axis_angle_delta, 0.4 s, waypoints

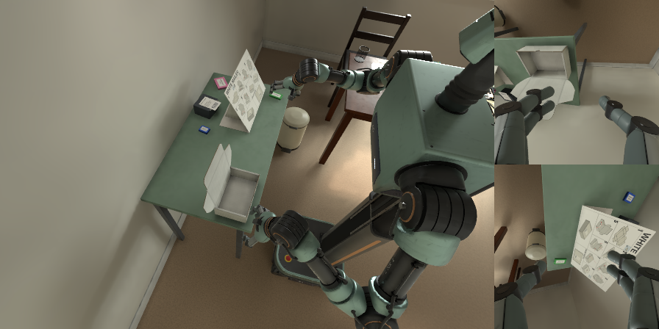R 432 -418 1133, 36 -35 -86, 93 19 31, 91, tips 0 -54 146, 12 54 147, -12 53 147. L 426 256 1137, 42 -22 -88, 15 97 -17, 66, tips 0 42 146, 12 -41 147, -12 -41 146. Base. Camera 412 509 1906, 9 -53 -84, -97 -24 5

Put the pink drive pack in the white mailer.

right position: 0.1 -0.5 -0.2; rotation: 0.99 0.16 -0.02 0.3; gripper: 9.1; thumb: 0.0 0.0 0.0; index: 0.0 0.0 0.0; middle: 0.0 0.0 0.0
left position: 0.1 -0.5 0.1; rotation: 0.97 0.21 0.08 0.1; gripper: 6.6; thumb: 0.0 0.0 0.0; index: 0.0 -0.1 0.0; middle: 0.0 0.0 0.0
base: 2.3 -6.8 3.6
